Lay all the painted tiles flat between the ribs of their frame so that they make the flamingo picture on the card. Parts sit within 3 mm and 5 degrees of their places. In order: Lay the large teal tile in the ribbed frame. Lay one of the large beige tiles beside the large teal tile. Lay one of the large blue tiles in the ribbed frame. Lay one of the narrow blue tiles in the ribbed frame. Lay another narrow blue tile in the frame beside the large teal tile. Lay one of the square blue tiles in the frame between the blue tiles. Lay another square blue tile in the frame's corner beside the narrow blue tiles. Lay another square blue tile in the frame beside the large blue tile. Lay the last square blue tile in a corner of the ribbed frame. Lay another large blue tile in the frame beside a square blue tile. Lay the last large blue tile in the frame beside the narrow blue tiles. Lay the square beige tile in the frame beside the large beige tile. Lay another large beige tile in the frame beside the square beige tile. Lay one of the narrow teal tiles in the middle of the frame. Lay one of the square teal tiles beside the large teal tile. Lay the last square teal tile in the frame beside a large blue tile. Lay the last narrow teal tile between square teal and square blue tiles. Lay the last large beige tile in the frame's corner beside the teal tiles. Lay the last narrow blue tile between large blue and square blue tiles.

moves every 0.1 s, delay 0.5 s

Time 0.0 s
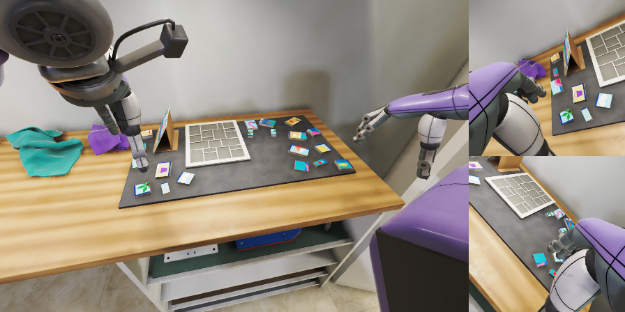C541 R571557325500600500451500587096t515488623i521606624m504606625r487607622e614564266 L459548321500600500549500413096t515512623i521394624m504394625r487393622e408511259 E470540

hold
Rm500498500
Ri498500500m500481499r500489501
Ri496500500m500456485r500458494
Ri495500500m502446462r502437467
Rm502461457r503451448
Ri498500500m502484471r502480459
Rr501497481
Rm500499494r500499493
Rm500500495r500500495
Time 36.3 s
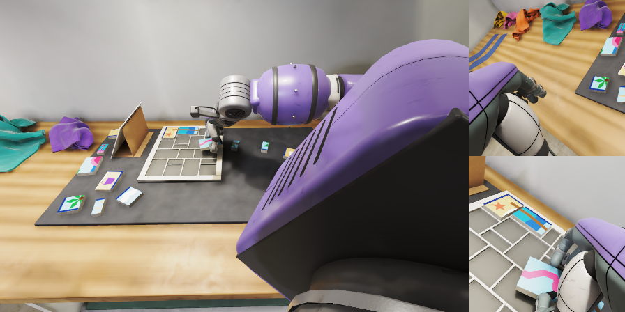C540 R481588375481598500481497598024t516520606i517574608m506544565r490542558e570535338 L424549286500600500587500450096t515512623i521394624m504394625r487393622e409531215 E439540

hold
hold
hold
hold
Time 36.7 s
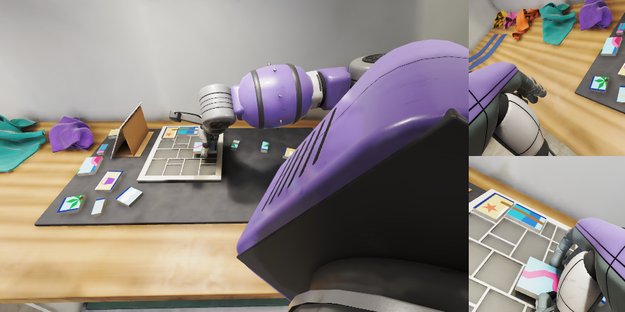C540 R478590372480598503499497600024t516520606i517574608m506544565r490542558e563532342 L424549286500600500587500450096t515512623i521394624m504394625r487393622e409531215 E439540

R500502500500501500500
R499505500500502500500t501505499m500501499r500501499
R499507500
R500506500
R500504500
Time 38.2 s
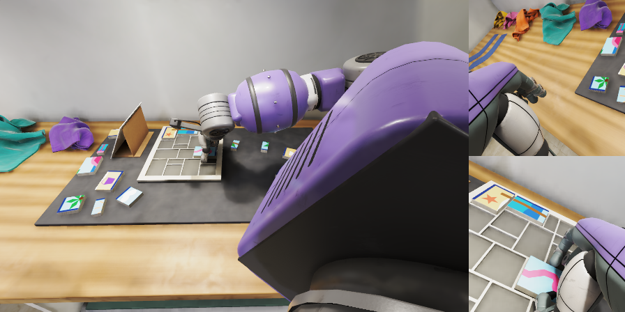C540 R478594372481598503501497600024t517521606i517574608m506545564r490543557e562531343 L424549286500600500587500450096t515512623i521394624m504394625r487393622e409531215 E439540

Rt499496501i499504500m500499504r500499504
Rm500500506r500498506
Ri499501500m500500506r500498506
Rt500499500m500500505r500499504
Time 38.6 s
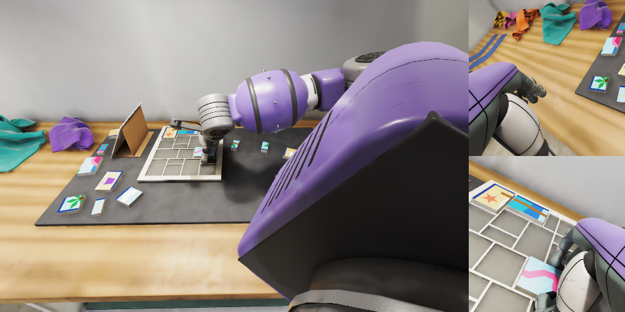C540 R478594372481598503501497600025t517520607i517575608m506545564r490543557e562531343 L424549286500600500587500450096t515512623i521394624m504394625r487393622e409531215 E439540

Rm500499504r500500503
Rr500500502
hold
R500499500m500500501
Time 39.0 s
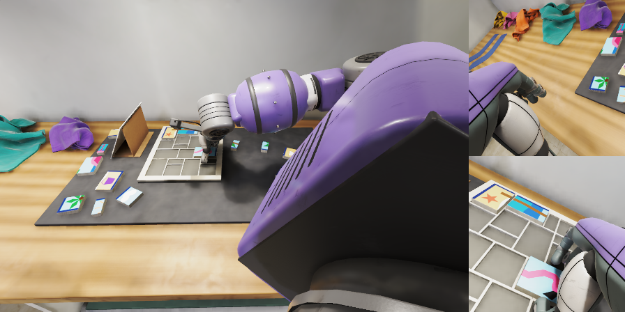C540 R478594372481598503501497600031t516516607i516579608m506544570r490541563e562531343 L424549286500600500587500450096t515512623i521394624m504394625r487393622e409531215 E439540

R500497500
R502495501
R505492501500501500500
R513491502500502500500
R525492505500504499500
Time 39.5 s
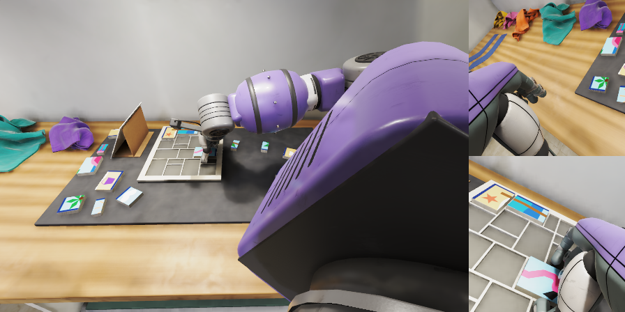C540 R478594372481598503501497600031t516516607i516578608m506543574r490540566e562531343 L424549286500600500587500450096t515512623i521394624m504394625r487393622e409531215 E439540

R539495509500506499500
R551497511500508499500
R559499512500509499500e541517468
R561500513500510498500
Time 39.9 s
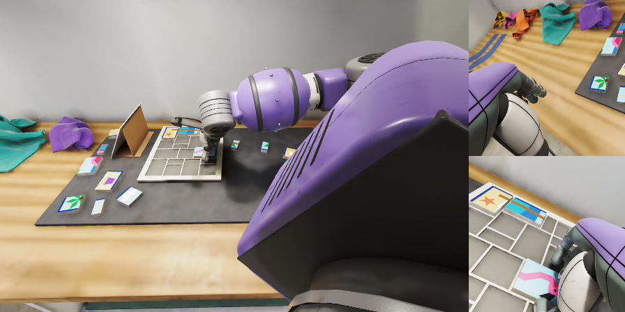C540 R480592373481598503502497600031t516516607i516578608m506543574r490540566e565532341 L424549286500600500587500450096t515512623i521394624m504394625r487393622e409531215 E439540

R556501512500509498500
R547503510500508499500
R533505507500505499500
R520506504500503499500
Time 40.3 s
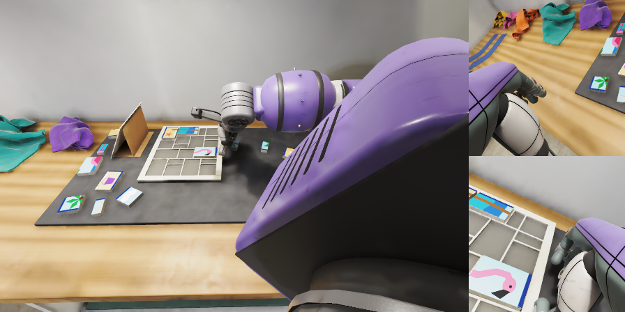C540 R495590376482598504510497599031t516516607i516578608m506543574r490540566e576538334 L424549286500600500587500450096t515512623i521394624m504394625r487393622e409531215 E439540

R510507502
R503508501
R500507500
R499504500
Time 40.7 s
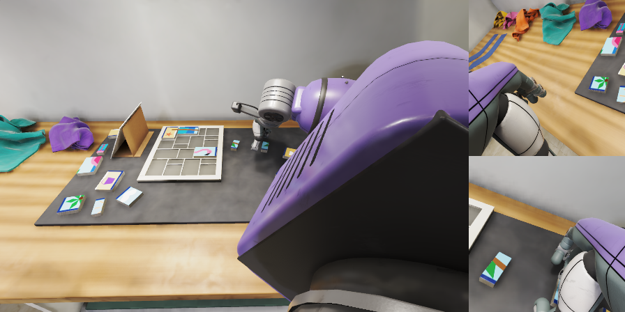C540 R519590381484599506523497597031t516516607i516578608m506543574r490540566e589544320 L424548286500600500587500450096t515512623i521394624m504394625r487393622e408531215 E439540

hold
hold
R500502500
R501504499
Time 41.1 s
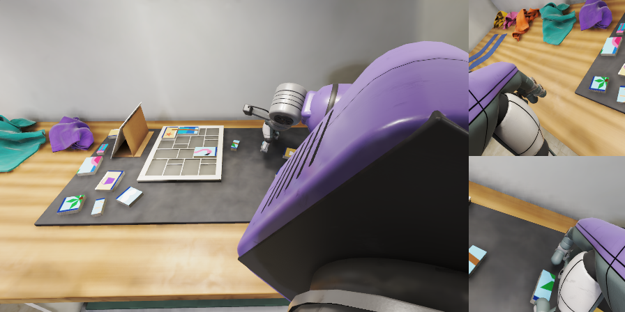C540 R525593382485599507526497597031t516516607i516578608m506543574r490540566e592545317 L424549286500600500587500450096t515512623i521394624m504394625r487393622e409531215 E439540

R501505499
R500505500e500497501
hold
R500502500
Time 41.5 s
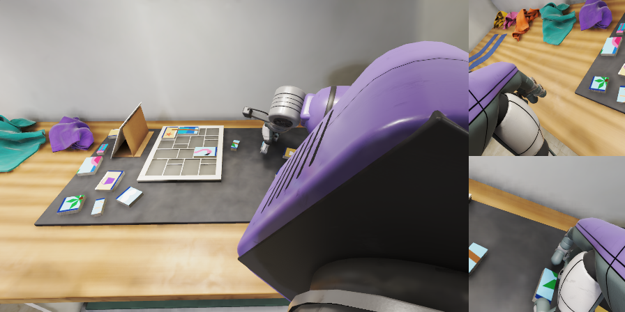C540 R524594382485599507525497597031t516516607i516578608m506543574r490540566e592545317 L424549286500600500587500450096t515512623i521394624m504394625r487393622e409531215 E439540

hold
R500500500
hold
hold
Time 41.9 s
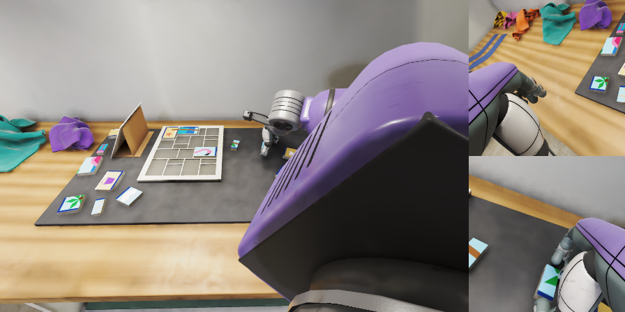C540 R525596382485599507526497597031t516516607i516578608m506543574r490540566e592544317 L424549286500600500587500450096t515512623i521394624m504394625r487393622e409531215 E439540

Rt500502499i500497500
Rt501508499i501492500
Rt501507500i501497500
Rt500503499i500497499m500500498r500500499
R500500500t500503499i501497499m500500497r500500497
R500498500t500502499m500500497
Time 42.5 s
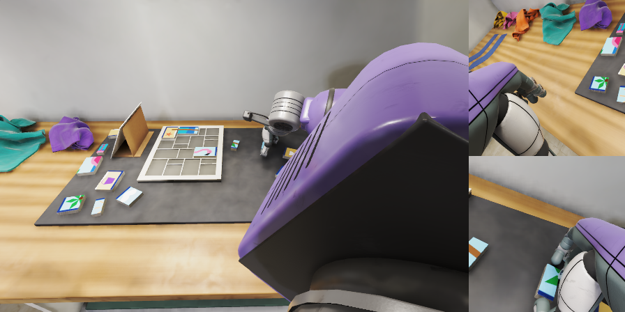C540 R525596382485599507526497597030t516516607i516578608m506543574r490540566e592544317 L424548286500600500587500450096t515512623i521394624m504394625r487393622e409531215 E439540

R500494500i500496499m500500497r500500497
R499488500500498500500t500503499i500496499m500500497r500500497
R496484501500495500500t500504499i500495499m500500497
R490484503500488500500m500500497r500500497
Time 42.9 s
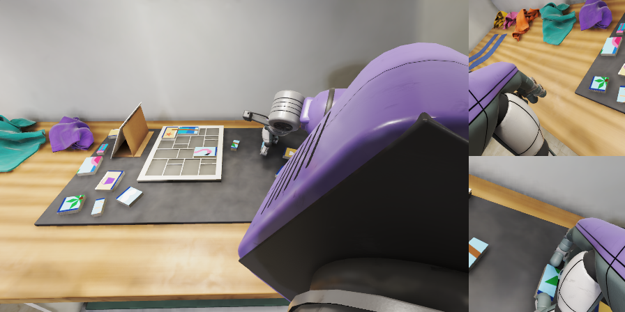C540 R525596382485599507525497597024t516520607i516574608m506544573r490540565e592544317 L424548286500600500587500450096t515512623i521394624m504394625r487393622e409531215 E439540

R483488505500480500500
R476492506500471501500m500500497r500501498
R471496508499465501500e495491509
R469499509500461501500
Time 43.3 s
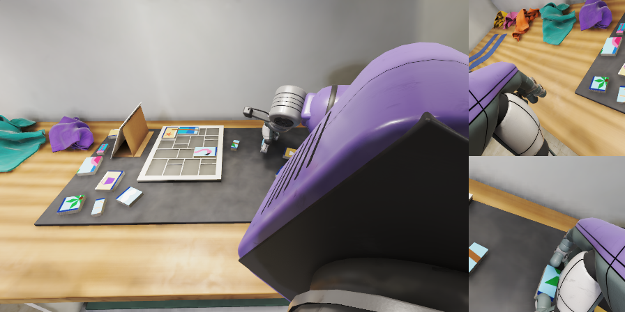C540 R524593382485599507523497597024t516520607i516574608m506544569r490540561e592544317 L424548286500600500587500450096t515512623i521394624m504394625r487393622e409531215 E439540

R467500509500460501500m500501499r500501499
R467500509500460502500
R468500509499460502500
R468500509499460501500
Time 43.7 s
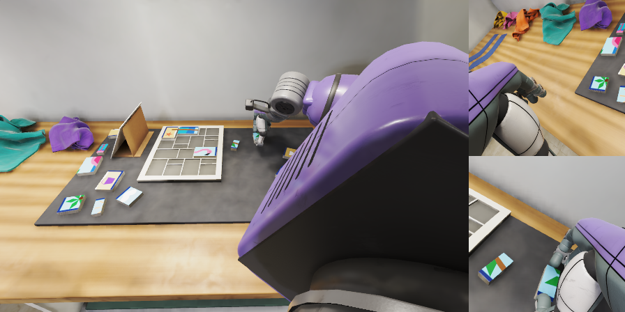C540 R516588384484599501490497599024t516520607i516573608m506544566r490541558e591544318 L424548286500600500587500450096t515512623i521394624m504394625r487393622e409531215 E439540

R468500509500461501500
R468500509500461501500
R471500508500464501500
R475500507500470501500
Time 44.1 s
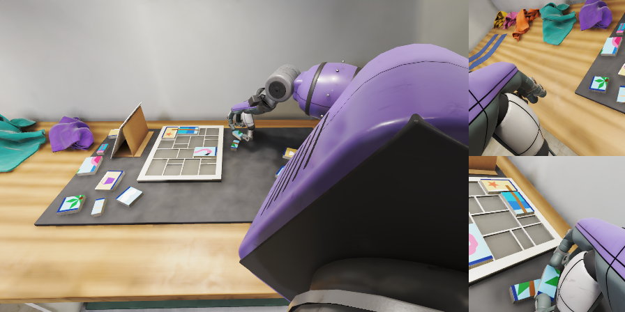C540 R502588387485598490436498577024t516520607i516573608m506545564r490542557e585540326 L424548286500600500587500450096t515512623i521394624m504394625r487393622e409531215 E439540

R481501505500478501500
R489503503500487500500
R496504501500494500500
R499504500
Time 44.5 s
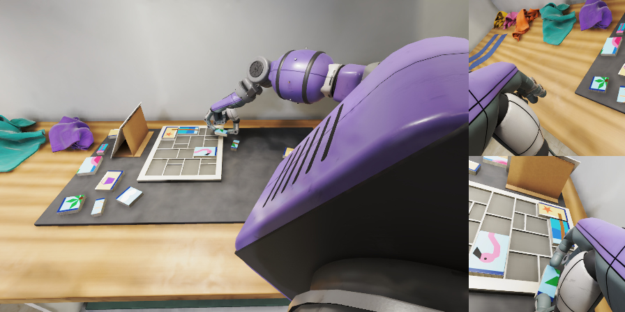C540 R489588391493598482404498529024t516520607i516573608m506545564r490542557e568534339 L424548286500600500587500450096t515512623i521394624m504394625r487393622e409531215 E439540

R499503500
R500503500
hold
hold
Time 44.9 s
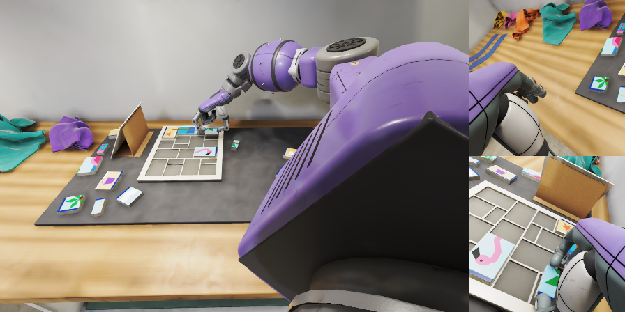C540 R482589393498598480400498500024t516520607i516573608m506545564r490542557e549527347 L424548286500600500587500450096t515512623i521394624m504394625r487393622e409531215 E439540

R500500500500499500500
hold
hold
hold
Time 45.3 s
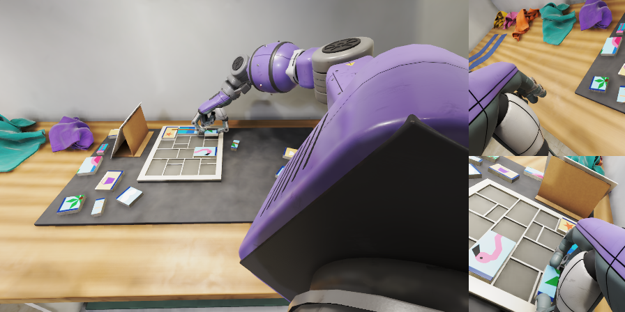C540 R482590392497598480400497500024t516520607i516573608m506545564r490542557e549528347 L424548286500600500587500450096t515512623i521394624m504394625r487393622e409531215 E439540

R500502501
R500505501
R500507500
R500507500
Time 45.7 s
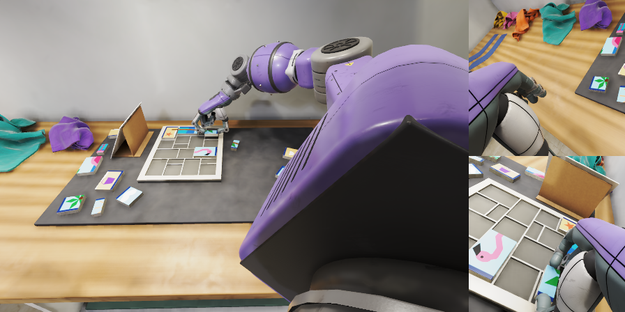C540 R482590392498598480400497499024t516520607i516573608m506545564r490542557e548528347 L424548286500600500587500450096t515512623i521394624m504394625r487393622e409531215 E439540

R500505500
R500503500
R500502500
hold
hold
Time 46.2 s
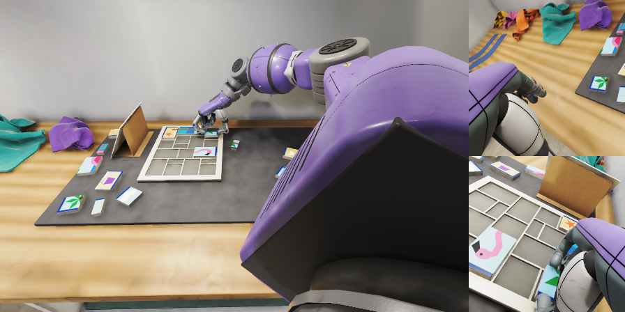C540 R482592393498598480400497499024t516520607i516573608m506545564r490542557e548528347 L424548286500600500587500450096t515512623i521394624m504394625r487393622e409531215 E439540

hold
Rt500502499i500498499
Rt499500500i500499500
Rt500499500i500501500
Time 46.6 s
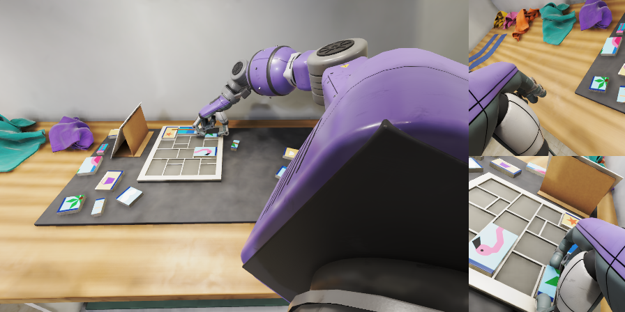C540 R482594393498598480400497499024t516520607i516573608m506545564r490542557e547528348 L424548286500600500587500450096t515512623i521394624m504394625r487393622e409531215 E439540

Rt500498500i500502500
Rt500497500i500503500
Rt500496501i500504500m500499505r500499504
Rm500499507r500499505
Rm500499507r500499506
Rm500500505r500499505
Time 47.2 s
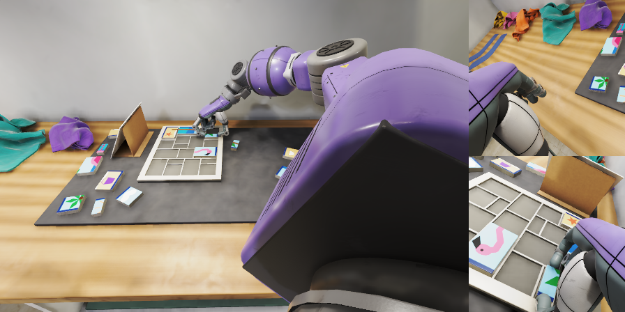C540 R482594393498598480400497499025t516520607i516574608m506545564r490542557e547528348 L424548286500600500587500450096t515512623i521394624m504394625r487393622e409531215 E439540

hold
hold
Rm500500501
R500499500
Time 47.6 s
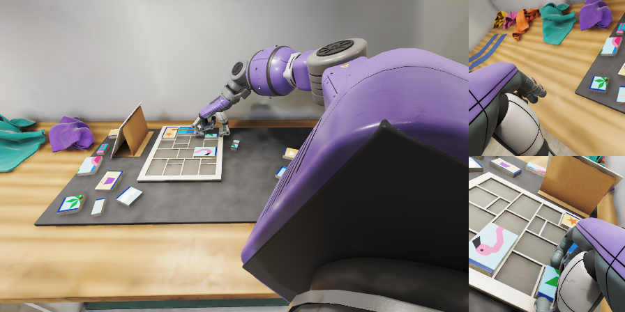C540 R482594393498598480400497499031t516515607i516578608m506543570r490541562e547528348 L424548286500600500587500450096t515512623i521394624m504394625r487393622e409531215 E439540

R500498500
R501495500500499500500
R502492499500497500500
R504491498500492500500
R508492496501484500500
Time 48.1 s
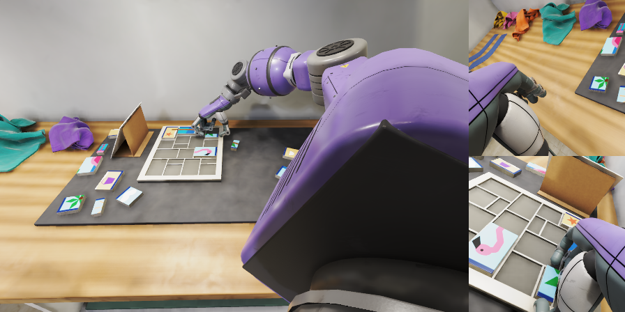C540 R482594393498598480400497499031t516515608i516578608m506543574r490540566e547528348 L424548286500600500587500450096t515512623i521394624m504394625r487393622e409531215 E439540

R512495494501475500500
R516497492501467500500
R519499490501462500500
R520500490501460500500
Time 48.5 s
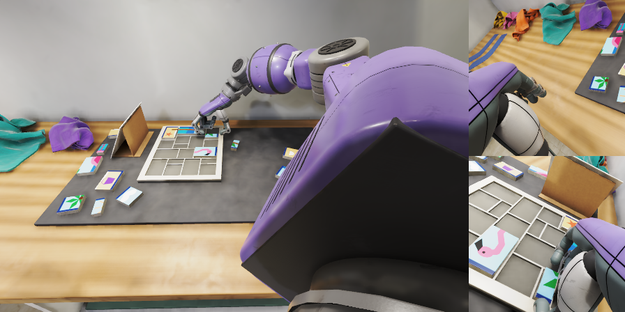C540 R483591392498598481400497496031t516515608i516578608m506543574r490540566e547528347 L424548286500600500587500450096t515512623i521394624m504394625r487393622e409531215 E439540

R520500490500460500500
R520500489500460500500
R519501490500464500500
R516502492500469500500
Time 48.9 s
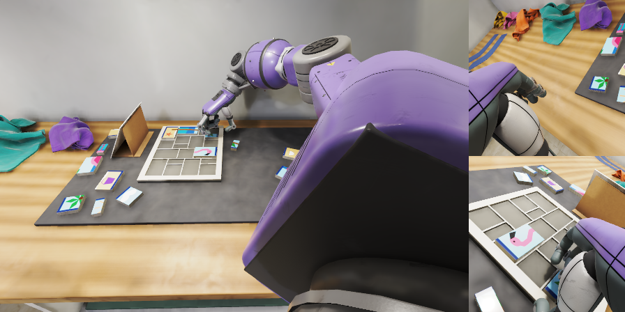C540 R489589390505598483410498457031t516515608i516578608m506543574r490540566e541528349 L424548286500600500587500450096t515512623i521394624m504394625r487393622e409531215 E439540

R511504495500477500500
R507506497500486500500
R504508498500493500500
R502509499
